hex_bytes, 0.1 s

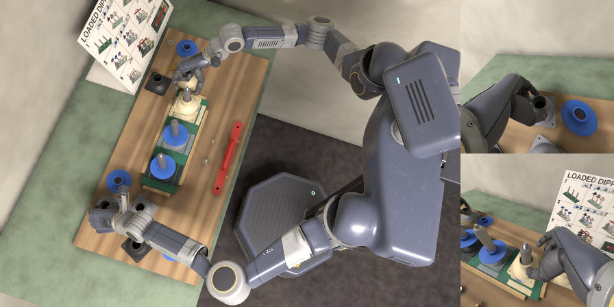R -29 1190 633, -11 86 -49, -98 0 22, 35, tips 16 13 124, 15 81 125, 6 45 69, -10 41 61, -22 41 55. L -274 1278 249, -11 87 48, 98 0 22, 20, tips 15 -21 125, 15 -69 126, 6 -43 74, -10 -40 66, -21 -39 59. Base. Camera 1343, 9 94 32, 100 -10 0

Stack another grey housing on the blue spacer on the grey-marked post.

79C8AF7DC79C7FF8AFA1D8008008008008008008008008008008008008047F88138198007DA800800800F4A8067AE7E880C8517E88008007EC8008007EC8058007ED800800800
